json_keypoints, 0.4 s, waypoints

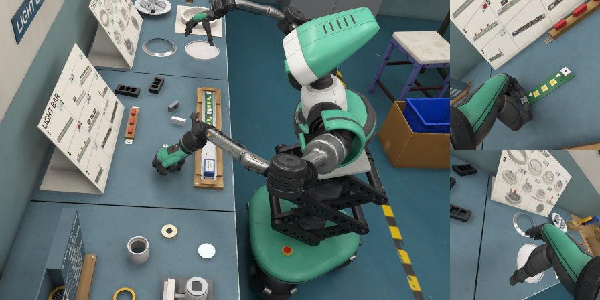R 529 -437 922, -1 0 -100, 86 -51 -1, 96, tips 15 -12 123, 21 106 124, 4 106 125, -13 107 122, -28 104 102. L 609 189 777, -1 1 -100, -99 -13 0, 4, tips 18 -32 106, 18 -59 107, 7 -43 71, -10 -40 63, -21 -39 57. Base. Camera 569 1169 1852, -10 -71 -69, -99 2 12
{"right": {"points": [530.0, -437.5, 1041.7, 479.3, -407.7, 922.0, 579.2, -466.7, 921.3], "thumb": [15.0, -12.0, 123.1], "index": [21.1, 105.7, 124.2], "middle": [4.0, 106.3, 125.3], "ring": [-12.5, 106.7, 121.6], "little": [-28.1, 104.4, 102.2]}, "left": {"points": [610.0, 188.5, 897.3, 597.4, 187.7, 777.4, 621.3, 190.7, 777.3], "thumb": [18.0, -32.4, 106.1], "index": [18.2, -59.4, 107.1], "middle": [6.5, -43.5, 71.0], "ring": [-10.1, -40.0, 63.1], "little": [-20.9, -39.2, 57.0]}, "base": [0.0, 0.0, 0.000]}

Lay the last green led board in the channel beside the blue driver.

{"right": {"points": [530.4, -437.5, 1041.7, 479.7, -407.7, 922.1, 579.6, -466.7, 921.3]}, "left": {"points": [610.5, 188.5, 916.5, 599.6, 188.0, 796.6, 619.5, 190.6, 796.4], "thumb": [18.9, -47.1, 98.9], "index": [21.1, -44.8, 99.5], "middle": [6.5, -43.5, 65.9], "ring": [-10.0, -40.5, 58.2], "little": [-20.8, -39.7, 53.3]}, "base": [0.0, -0.1, 0.000]}
